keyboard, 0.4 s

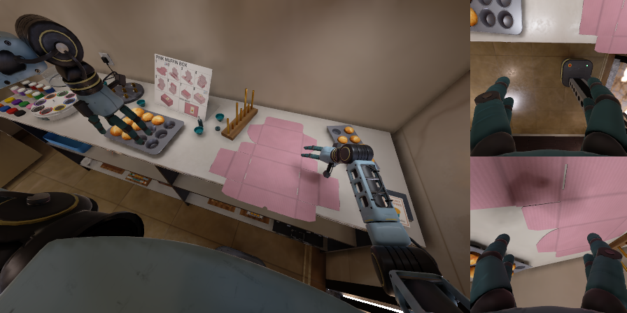R 385 595 413, -1 84 54, -93 -21 31, 112, tips 19 -66 131, 19 66 131, -19 66 131, -19 -66 131. L -320 330 320, 0 100 0, 95 0 -31, 112, tips 19 66 131, 19 -66 131, -19 -66 131, -19 66 131. Base. Head 18 55. Camera 692, 0 82 57, 100 0 0

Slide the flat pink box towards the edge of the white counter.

L> d76 f18 w19 q1 l18
